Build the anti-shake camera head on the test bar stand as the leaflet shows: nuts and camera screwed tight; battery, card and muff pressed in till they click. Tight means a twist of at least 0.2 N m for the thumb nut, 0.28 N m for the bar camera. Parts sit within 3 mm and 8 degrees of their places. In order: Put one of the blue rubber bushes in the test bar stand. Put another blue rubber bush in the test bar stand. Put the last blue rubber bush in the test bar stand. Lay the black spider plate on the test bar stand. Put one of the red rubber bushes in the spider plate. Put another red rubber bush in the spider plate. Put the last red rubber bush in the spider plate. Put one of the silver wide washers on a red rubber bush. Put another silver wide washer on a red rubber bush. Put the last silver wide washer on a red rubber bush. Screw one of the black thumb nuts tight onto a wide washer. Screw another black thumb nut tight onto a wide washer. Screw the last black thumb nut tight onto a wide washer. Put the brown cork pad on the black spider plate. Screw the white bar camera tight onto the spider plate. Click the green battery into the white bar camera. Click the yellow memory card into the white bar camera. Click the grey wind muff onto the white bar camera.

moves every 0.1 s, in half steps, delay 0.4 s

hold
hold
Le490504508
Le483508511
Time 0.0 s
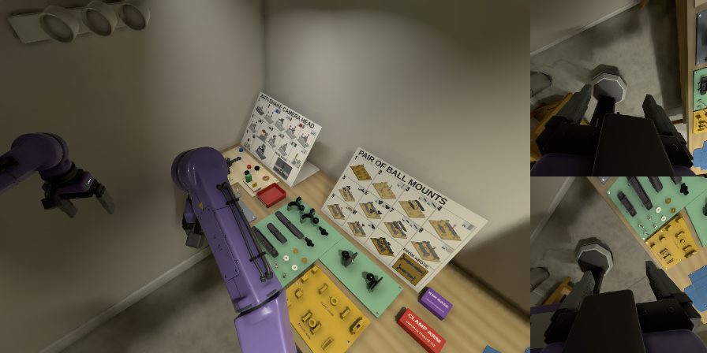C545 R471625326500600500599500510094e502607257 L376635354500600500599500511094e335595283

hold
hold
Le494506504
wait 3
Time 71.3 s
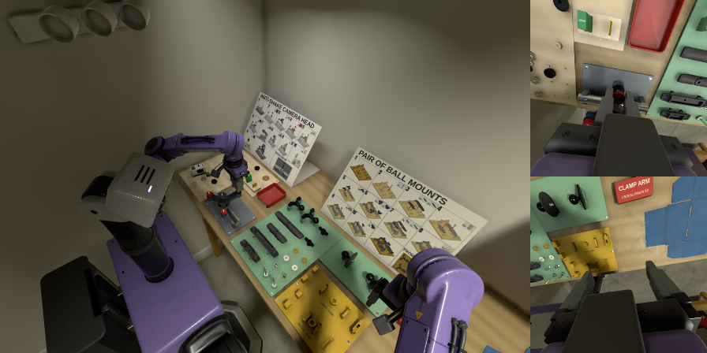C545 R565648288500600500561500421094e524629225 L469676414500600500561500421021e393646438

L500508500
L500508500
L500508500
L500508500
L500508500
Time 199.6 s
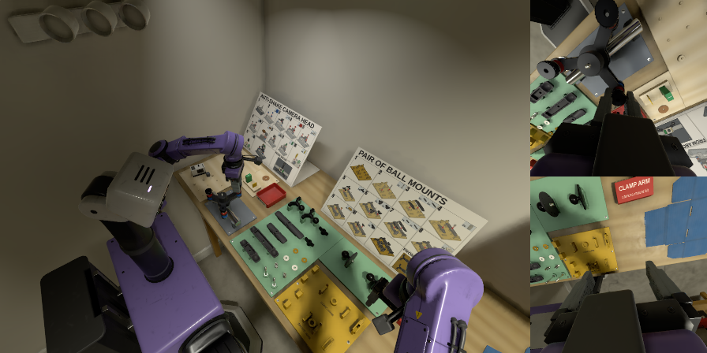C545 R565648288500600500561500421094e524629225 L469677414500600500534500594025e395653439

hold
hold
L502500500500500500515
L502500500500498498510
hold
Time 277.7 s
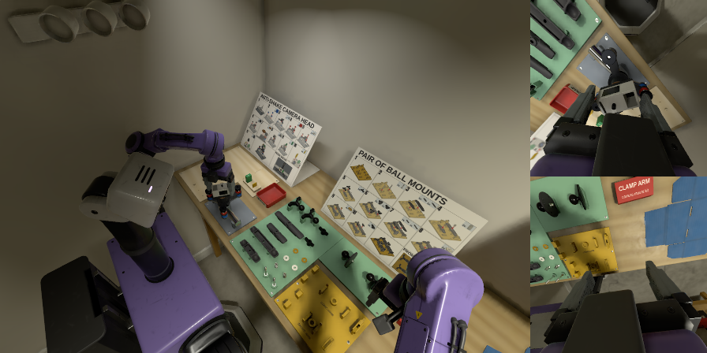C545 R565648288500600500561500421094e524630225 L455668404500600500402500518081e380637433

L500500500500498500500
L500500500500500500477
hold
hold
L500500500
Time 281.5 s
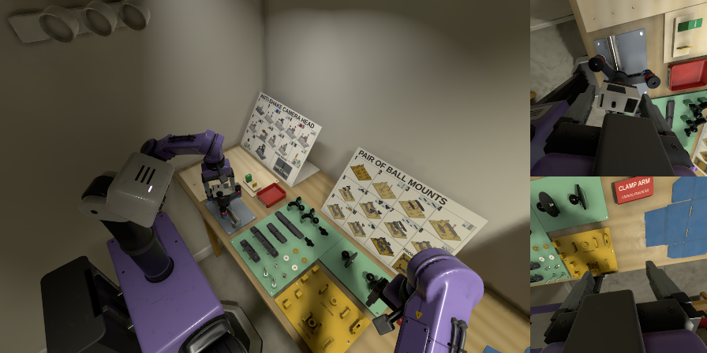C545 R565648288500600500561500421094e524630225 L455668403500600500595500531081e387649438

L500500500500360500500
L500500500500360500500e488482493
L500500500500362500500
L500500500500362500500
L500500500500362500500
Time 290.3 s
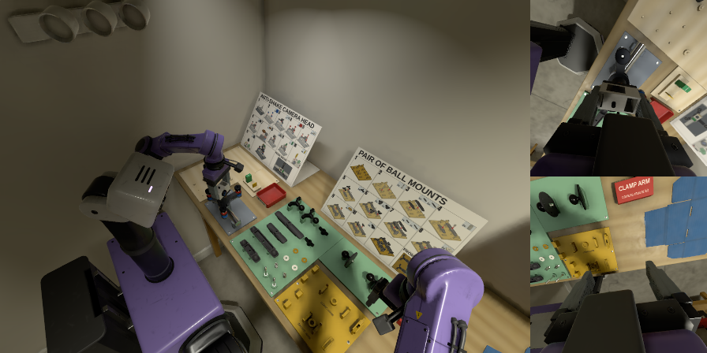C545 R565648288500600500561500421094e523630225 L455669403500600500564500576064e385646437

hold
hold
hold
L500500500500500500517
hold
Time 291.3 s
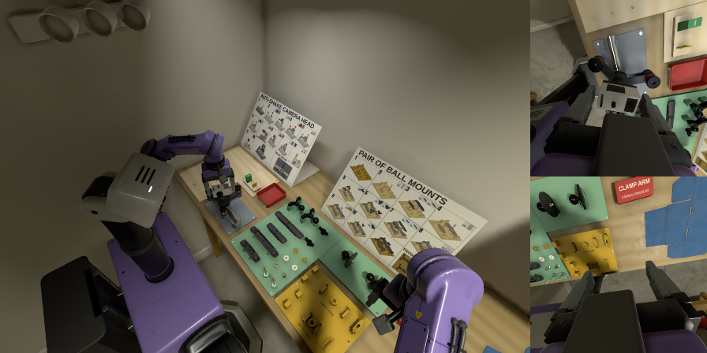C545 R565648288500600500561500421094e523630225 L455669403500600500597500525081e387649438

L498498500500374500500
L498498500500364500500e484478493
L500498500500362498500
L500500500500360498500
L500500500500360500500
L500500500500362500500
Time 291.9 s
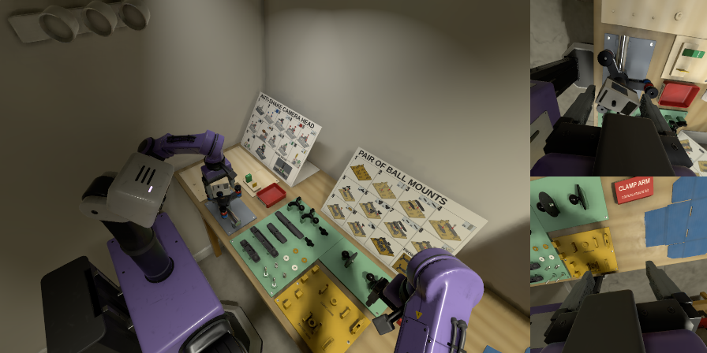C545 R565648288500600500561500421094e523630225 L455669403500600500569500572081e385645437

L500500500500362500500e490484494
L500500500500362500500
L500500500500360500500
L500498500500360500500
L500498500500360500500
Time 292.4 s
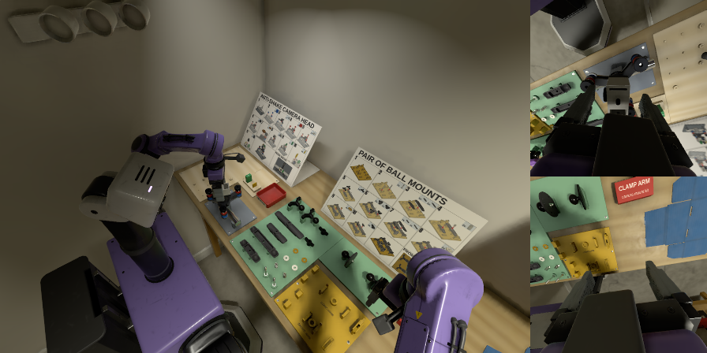C545 R565648288500600500561500421094e524630225 L455669403500600500483500598081e383641435

L500500500500366500500e490484492
L500500500500386500500
L500500500500412500500
L500500500500448500500
L500500500500476500500
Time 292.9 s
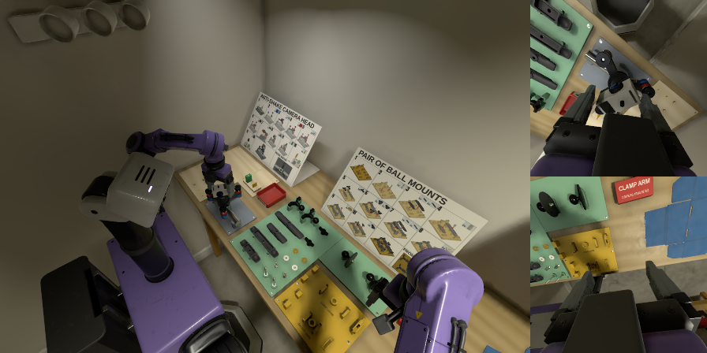C545 R565648288500600500561500421094e524630225 L455669403500600500406500535081e380637433

hold
hold
L498500500500500500460
L498500500500500500460
L500500500500500500460
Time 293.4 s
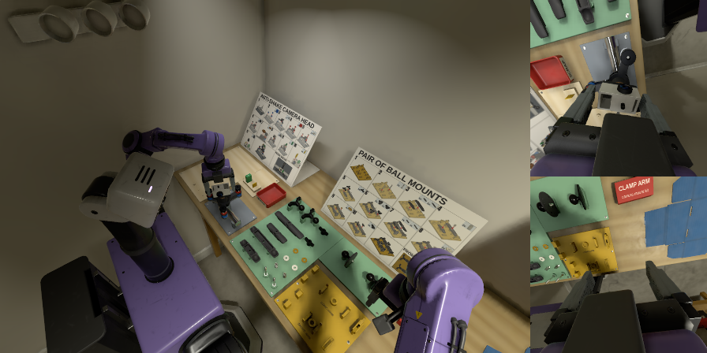C545 R565648288500600500561500421094e523630225 L455669403500600500403500475081e379635432

L500500500500500500490
L500500500500502500490
L500500500500530500490
L500500500500574500500
L500500500500614500500
L500500500500632500500e514520511
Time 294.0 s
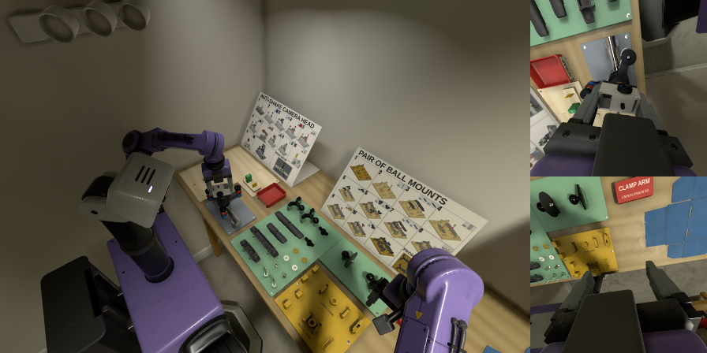C545 R565648288500600500561500421094e523630225 L455669403500600500403500475063e379635432

L500500500500632500500
L500500500500624500500
L500500500500594500500
L500500500500554500500
hold
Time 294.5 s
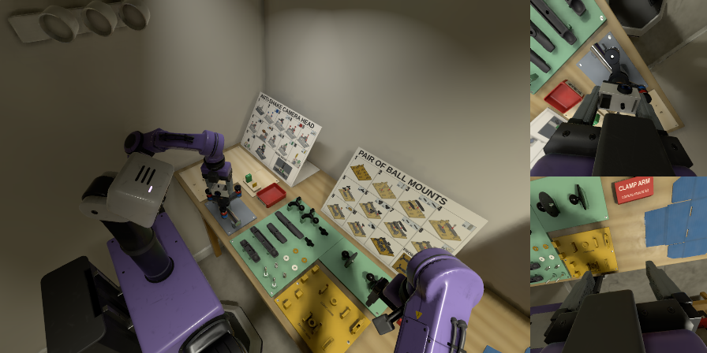C545 R565648288500600500561500421094e524630225 L455669403500600500408500539063e381638434

hold
hold
L500500500500502500518
hold
hold
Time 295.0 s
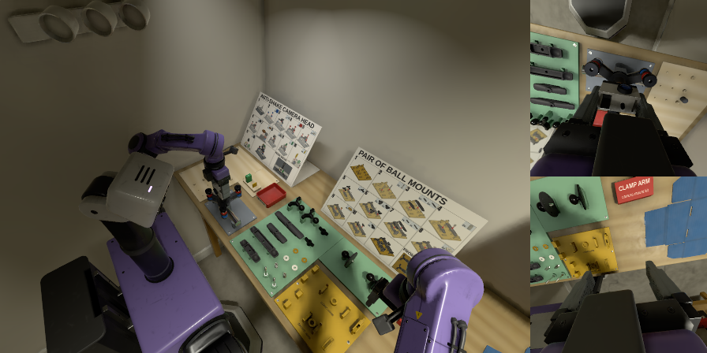C545 R565648288500600500561500421094e524630225 L455669403500600500438500578063e381639435

hold
L500472500
L502448504
L513438527
L528454553
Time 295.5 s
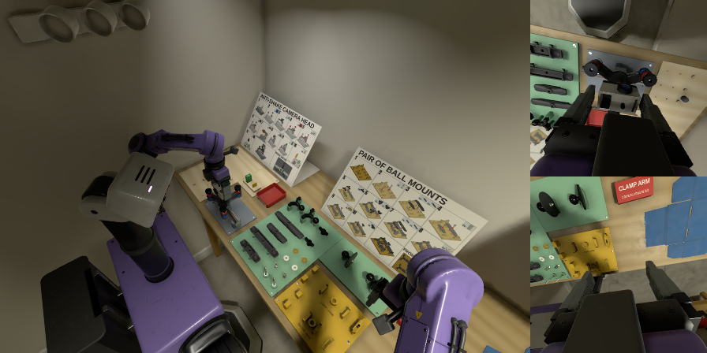C545 R565648288500600500561500421094e524630225 L455669404500600500439500579081e382639435

L540492578e524510509
L548530592500500500460
L549558598500502500460
L549568600502502498460
L548568598502500498483
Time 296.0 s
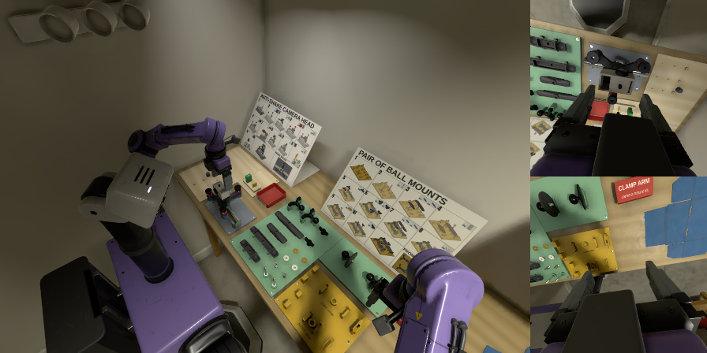C545 R565648288500600500561500421094e524630225 L459659411500600500439500579081e384635434

L548568598
L549570598
L548570594
L539566574
L526556549502502498500e518532507
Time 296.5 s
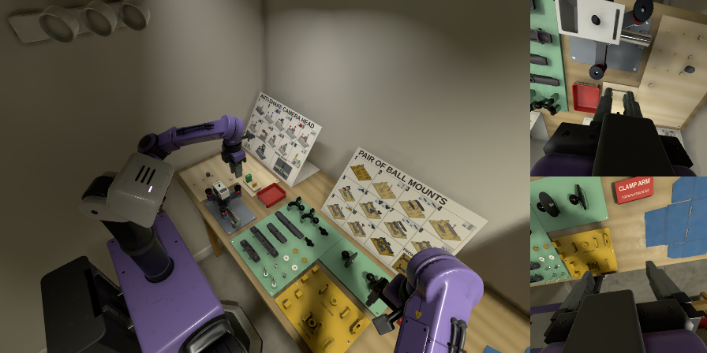C545 R565648288500600500561500421094e524630225 L469671430500600499439500579025e389642437

L513538525
hold
hold
hold
hold
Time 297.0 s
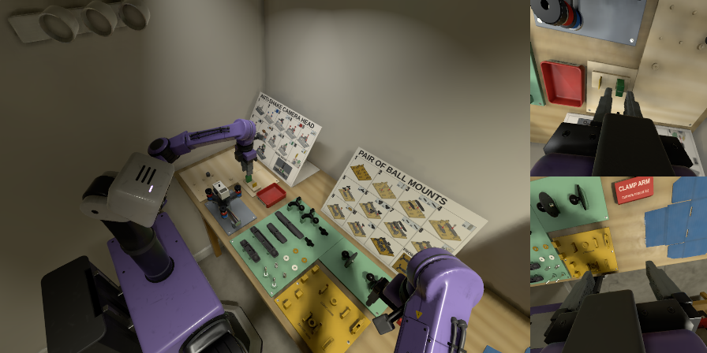C545 R565648288500600500561500421094e524630225 L477685446500600499439500580025e395648439

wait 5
L498518500500498500500
L498536500
L498544500
L498536500
L498522500
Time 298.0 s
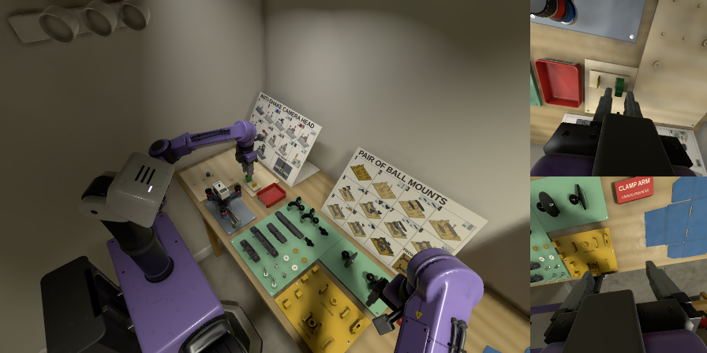C545 R565648288500600500561500421094e524630225 L477686446500600500440500580025e396650439

hold
L500502500
hold
hold
L500500500500500500484
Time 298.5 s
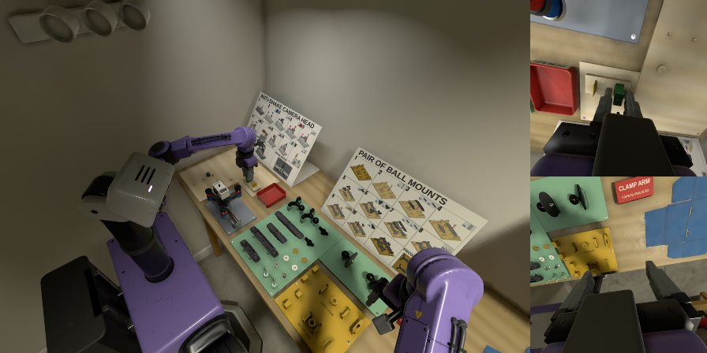C545 R565648288500600500561500421094e524630225 L477693446500600500439500579025e394653439

hold
hold
hold
hold
L500500500500500500494
hold
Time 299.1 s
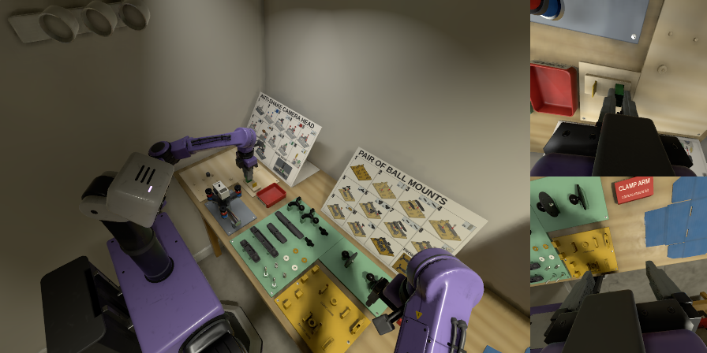C545 R565648288500600500561500421094e524630225 L477693446500600500439500579014e394653439

hold
L498470498
L496438492
L491404476
L482390455e498452492
L473388433500500502500e492450490
L468394416e489448487
L464402408e487446485
L462404404
L462406402
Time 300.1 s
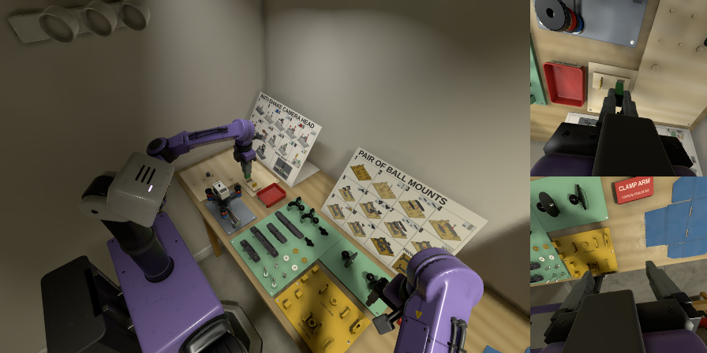C545 R565648288500600500561500421094e524630225 L475678442501600500439500579014e394645438

L461408400
L461412398500498502500
L459424396
L460464402
L466506412
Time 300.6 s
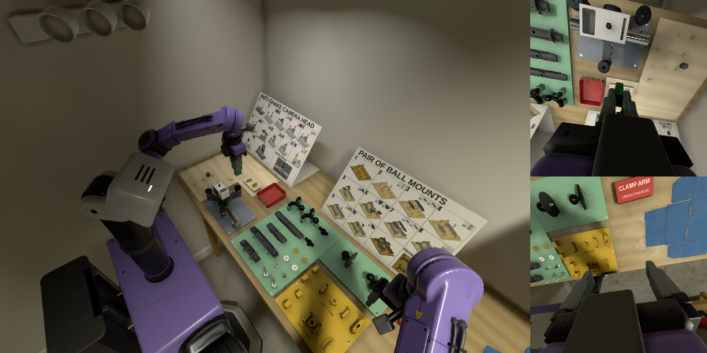C545 R565648288500600500561500421094e524629225 L468658424500600500439500579014e391635435

L477540443
L487552471
L496540492e497528514
hold
L500506500
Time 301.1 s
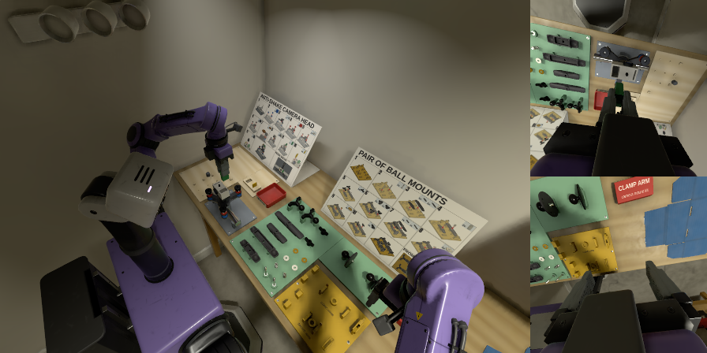C545 R565648288500600500561500421094e524629225 L460646403500600501438499579014e388625430

hold
hold
hold
hold
hold
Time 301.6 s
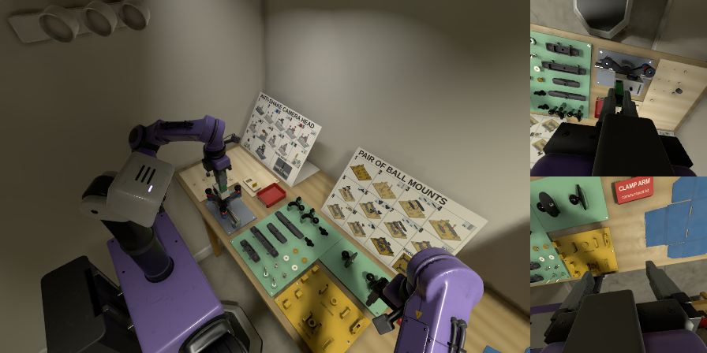C545 R565648288500600500561500421094e524630225 L458653399500600500438499579014e387629432

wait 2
L500502500498500498500
L500506500
L500512498
L498514498
L498514498
L498514500
L500518498
L500516500
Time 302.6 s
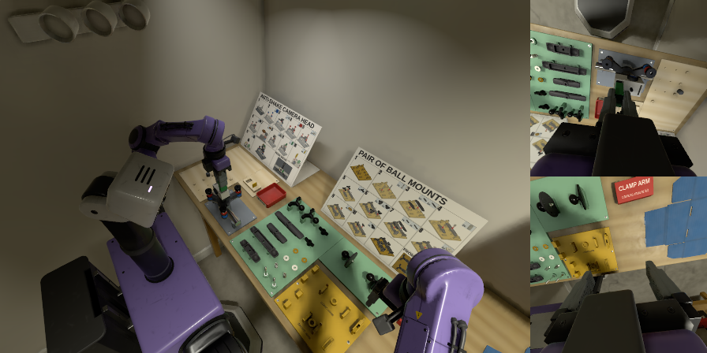C545 R565648288500600500561500421094e524630225 L458655399500600500438501579014e387630432

L500514500
L500514498
L500514498
L500516498
L500516498
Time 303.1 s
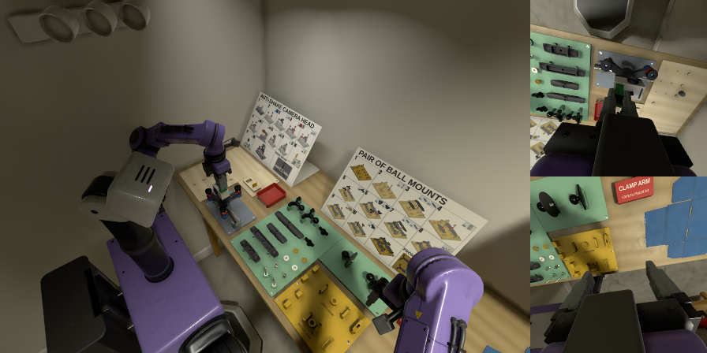C545 R565648288500600500561500421094e524630225 L458658399500600500438500579014e386631433

L500516498
L500518498
L500516498
hold
hold
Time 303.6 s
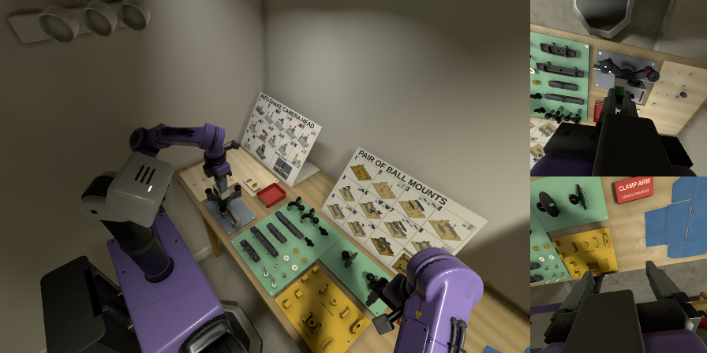C545 R565648288500600500561500421094e524630225 L458660399501600500438500579014e386632433

hold
L500502498
L500498500
hold
hold
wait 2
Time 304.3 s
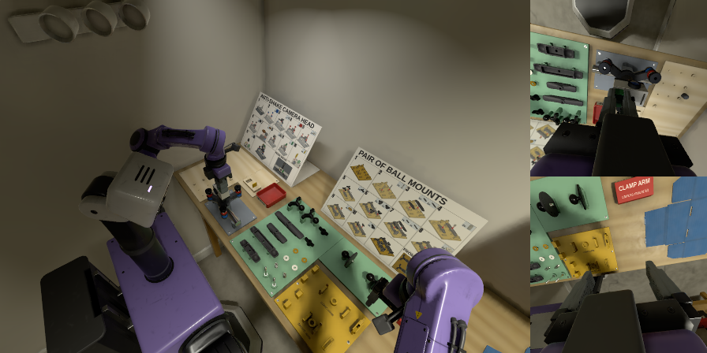C545 R565648288500600500561500421094e524630225 L458662399501600500438500579014e386633434

hold
L500498498500500500515
L500498498500500500509
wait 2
L500486502
L502458504
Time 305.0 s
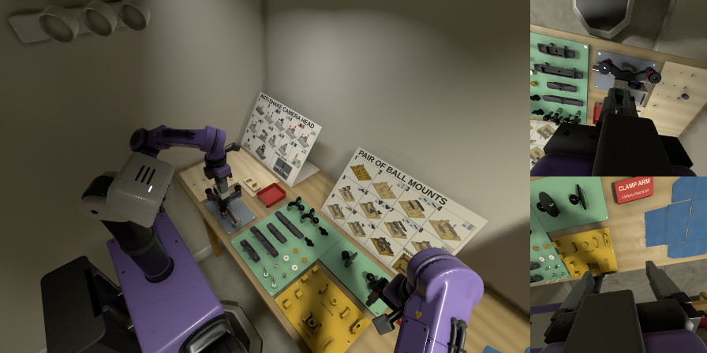C545 R565648288500600500561500421094e524630225 L458662399500600500438501579025e386634434

L515446521
L536458552
L553494577500500500490
L560536591
L560568591e535548524
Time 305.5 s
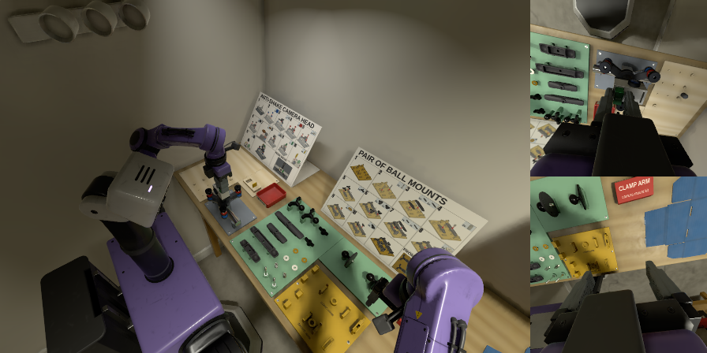C545 R565648288500600500561500421094e524630225 L458658400500600500438501579023e386631433

L558584589502502500500
L558590587
L558590585
L556590583
L552590579
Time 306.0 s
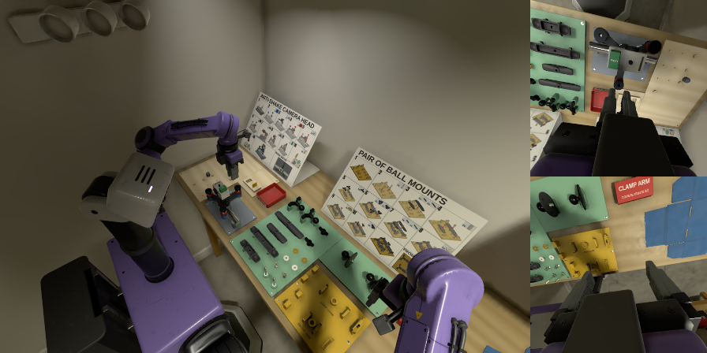C545 R565648288500600500561500421094e524630225 L469661416500600499438501579013e393636436

L543588564
L528578541
L515558521e506538506
L506534506e500524504
hold
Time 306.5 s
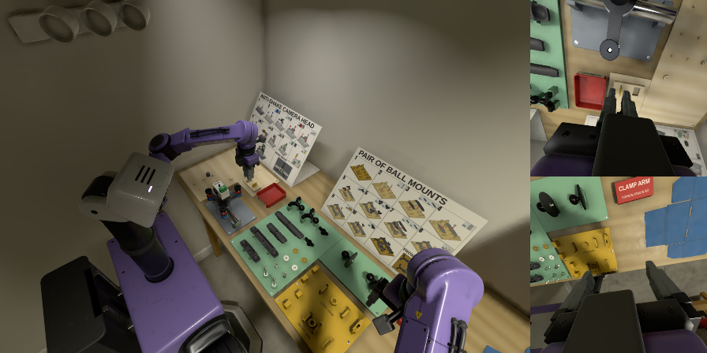C545 R565648288500600500561500421094e524630225 L482680433499600499439500579013e401645438

hold
hold
hold
hold
hold
